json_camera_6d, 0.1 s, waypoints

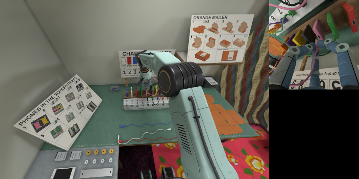R 107 -39 778, 23 64 74, -51 -57 65, 2, tips 0 -3 145, 15 8 144, -3 6 147. Base. Camera 695, 0 -71 -71
{"arm": {"position": [0.107, -0.039, 0.778], "rotation": [-0.831, 0.523, -0.190, -0.506, -0.568, 0.649], "gripper": 0.002, "thumb": [0.000, -0.003, 0.145], "index": [0.015, 0.008, 0.144], "middle": [-0.003, 0.006, 0.147]}, "base": [0.000, 0.000, 0.000]}

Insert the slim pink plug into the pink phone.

{"arm": {"position": [0.109, -0.030, 0.787], "rotation": [-0.890, 0.409, -0.203, -0.439, -0.642, 0.629], "gripper": 0.011, "thumb": [0.000, 0.014, 0.134], "index": [-0.002, -0.001, 0.133], "middle": [0.020, -0.012, 0.127]}, "base": [0.000, 0.000, 0.000]}
